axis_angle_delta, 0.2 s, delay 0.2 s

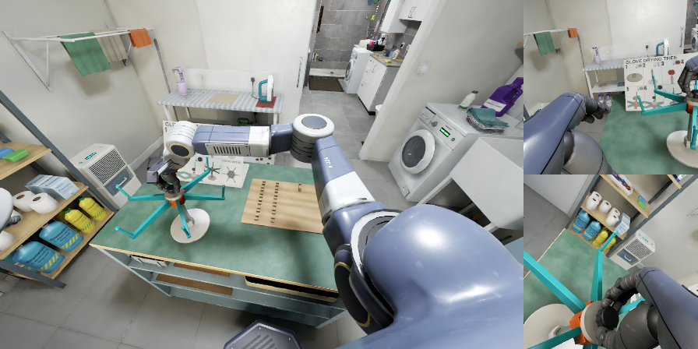R 591 24 1097, 4 -2 -100, 73 68 2, 23, tips 15 28 124, 24 65 125, 6 67 125, -10 40 63, -21 39 57. L 515 350 1169, 15 -58 -80, -92 21 -32, 96, tips 15 12 123, 21 -106 124, 4 -106 125, -13 -107 122, -28 -104 102. Base. Camera 106 -41 1530, 63 -36 -69, -50 -87 0

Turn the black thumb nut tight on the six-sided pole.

right position: 0.2 0.2 0.0; rotation: 0.01 0.00 -1.00 42.5; gripper: 0.9; thumb: 0.2 1.2 -0.3; index: -0.1 -0.6 -0.1; middle: -0.1 -0.6 -0.2; ring: 0.0 0.0 -0.5; little: 0.0 0.1 -0.4
left position: 0.1 0.0 0.0; rotation: 0.92 -0.38 0.12 0.1
base: 0.0 0.0 0.0
